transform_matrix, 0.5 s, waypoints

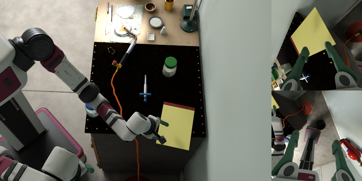R 535 11 1176, 0 0 -100, 0 -100 0, 100. L 531 428 819, 24 49 -84, 28 -86 -42, 50. Camera 768 -8 2116, -31 34 -89, 69 73 3
right matrix: 1.000 0.001 -0.001 0.535 0.001 -1.000 -0.001 0.011 -0.001 0.001 -1.000 1.176; gripper: 0.100
left matrix: 0.929 0.281 0.242 0.531 0.134 -0.863 0.486 0.428 0.346 -0.419 -0.840 0.819; gripper: 0.050

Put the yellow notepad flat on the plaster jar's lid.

right matrix: 1.000 0.000 0.000 0.536 0.000 -1.000 0.000 0.011 0.000 0.000 -1.000 1.176
left matrix: 0.959 0.047 0.278 0.534 -0.146 -0.760 0.633 0.381 0.241 -0.648 -0.722 0.815; gripper: 0.094
